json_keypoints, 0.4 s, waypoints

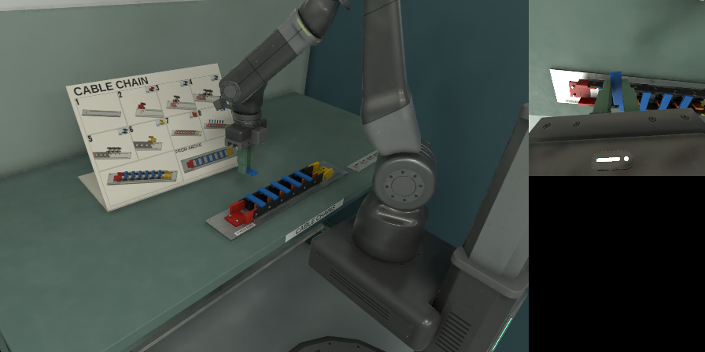R 405 130 92, -3 0 -100, 29 -96 -1, 15. Base. Camera -262 686 593, 63 -59 -52, -65 -76 8
{"arm": {"points": [409.3, 130.3, 211.6, 400.4, 146.5, 91.8, 410.3, 113.1, 91.6]}, "base": [0.0, 0.0, 0.000]}

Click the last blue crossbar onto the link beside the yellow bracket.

{"arm": {"points": [382.3, -17.3, 209.6, 375.5, -8.2, 89.7, 378.7, -28.0, 89.7]}, "base": [-0.1, 0.1, 0.000]}
